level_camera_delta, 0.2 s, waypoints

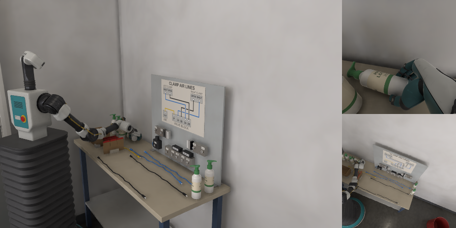R -313 776 2177, -26 81 52, 86 -4 50, 44, tips 15 17 124, 21 76 126, 4 75 125, -13 73 121, -28 71 109. Base. Camera 809, 0 26 97, 100 0 0

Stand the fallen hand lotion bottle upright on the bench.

R521499470498497501485t501524495i500487498m500493498r500497499l500500500 B500500500
